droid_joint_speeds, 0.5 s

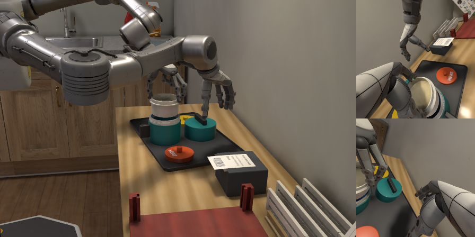R joints 33 79 -29 107 80 -58 6, 636 -448 157, 0 0 -100, 89 45 0, 102, tips 9 -8 133, 25 110 136, 6 110 136, -11 110 132. L joints 112 6 -95 73 -100 49 -115, 532 -295 167, 0 0 -100, -81 59 0, 87, tips 10 -1 134, 26 -104 137, 7 -104 135, -11 -46 60. Torso joints 693. Camera 62 -1406 541, 40 85 -35, 91 -42 1

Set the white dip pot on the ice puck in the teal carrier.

[0.00, 0.00, 0.00, 0.00, 0.00, 0.00, 0.00, 0.37, 0.005, 0.033, 0.002, 0.000, -0.036, 0.001, 0.000, -0.026, 0.001, 0.000, -0.030, 0.000, -0.08, -0.06, -0.07, -0.02, -0.11, -0.06, 0.09, 0.30, 0.000, 0.000, 0.000, 0.000, 0.000, 0.000, 0.000, 0.000, 0.000, 0.000, 0.000, 0.000, 0.000]
